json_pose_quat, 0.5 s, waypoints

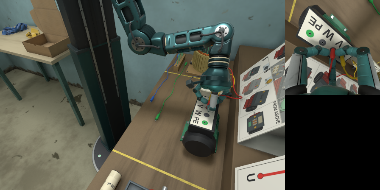R 453 132 927, 5 0 -100, -55 83 -3, 17, tips 0 -17 135, 14 8 135, -14 8 135. Base. Camera 627 -317 1355, -59 47 -65, 65 76 -5
{"arm": {"position": [0.453, 0.132, 0.927], "rotation": [0.024, -0.289, 0.957, -0.006], "gripper": 0.017, "thumb": [0.000, -0.017, 0.135], "index": [0.014, 0.008, 0.135], "middle": [-0.014, 0.008, 0.135]}, "base": [0.000, 0.000, 0.000]}

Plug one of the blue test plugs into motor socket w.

{"arm": {"position": [0.443, 0.135, 1.004], "rotation": [0.107, -0.287, 0.952, -0.002], "gripper": 0.029, "thumb": [0.000, -0.023, 0.137], "index": [0.020, 0.011, 0.136], "middle": [-0.020, 0.011, 0.137]}}
